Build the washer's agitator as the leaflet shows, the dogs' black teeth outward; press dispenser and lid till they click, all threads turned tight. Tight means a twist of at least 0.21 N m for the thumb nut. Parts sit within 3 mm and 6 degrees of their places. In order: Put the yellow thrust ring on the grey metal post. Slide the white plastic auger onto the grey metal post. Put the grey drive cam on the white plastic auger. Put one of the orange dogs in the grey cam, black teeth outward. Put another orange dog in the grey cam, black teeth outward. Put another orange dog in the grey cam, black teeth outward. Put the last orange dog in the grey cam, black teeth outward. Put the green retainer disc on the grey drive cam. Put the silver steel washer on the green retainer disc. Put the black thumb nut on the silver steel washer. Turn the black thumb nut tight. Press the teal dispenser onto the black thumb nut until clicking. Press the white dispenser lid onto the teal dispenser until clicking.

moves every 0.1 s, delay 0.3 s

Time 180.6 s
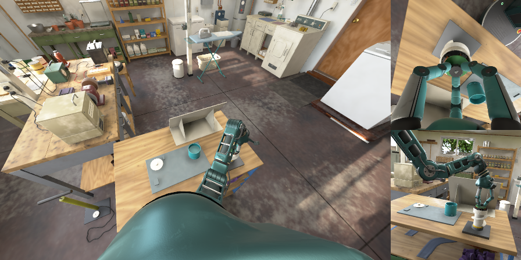C551 R559672355499600500407499464023t500480652i518510652m483510652e517631290

R499499500499543500500
R499499500500543500500
R499499500500541500500
R499498500500527500500t500524487i472483481m527484482
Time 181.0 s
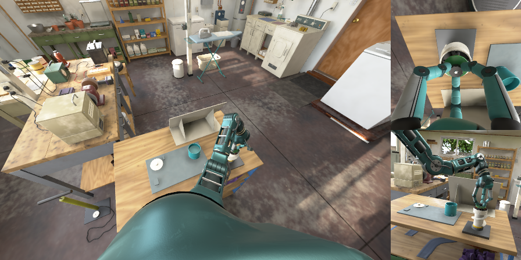C551 R559672355500600500403500524022t500481652i517510652m483510652e517625298

Rt500522489i475485484m524486485
Rt500524487i472483481m527484482
Rt500519490i478486486m521487487
Rt500515493i483489491m517490491
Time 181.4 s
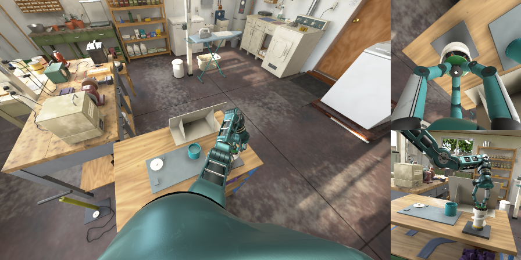C551 R559672355500600500424500565023t500481652i517510652m483510652e520616305

R499499500500499500500t500505498i494496497m506496497
R499499500500498500500t500499500i501500500m499500500
R499499500500498500500t500499500
R499499500500498500500t500499500i501501500m499501500
R500500500500498500500t500499499i502501499m499501499
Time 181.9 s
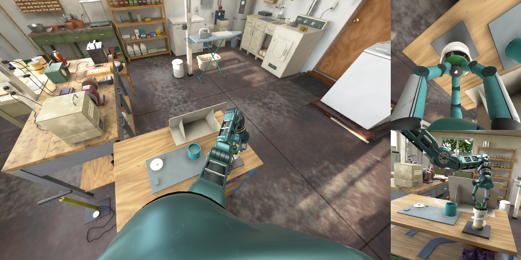C551 R559672355500600500424500565024t500479653i518510652m483510652e520616306

R500500500500498500500t500497499i503502499m497502499
R500500500500498500500i502501500
R500500500500495500500m498501500
R500500500500484500500
